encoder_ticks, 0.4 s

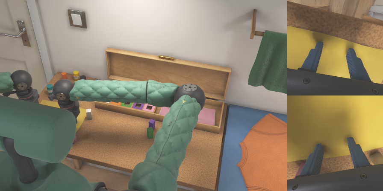R joints 87 9 -94 109 -95 87 10, 567 206 818, 0 0 -100, 100 0 0, 46. L joints 96 77 -105 128 85 -82 -39, 570 406 817, 0 0 -100, 100 0 0, 46. Torso joints 547. Base. Camera -289 -382 1882, 71 21 -67, 29 -96 0
3035,2155,976,3290,967,3034,2162,46,3143,2929,851,3509,3014,1114,1604,46,547,0,0,2048

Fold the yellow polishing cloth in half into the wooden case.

3035,2158,976,3292,967,3034,2160,46,3143,2927,852,3509,3014,1113,1606,46,547,0,0,2048
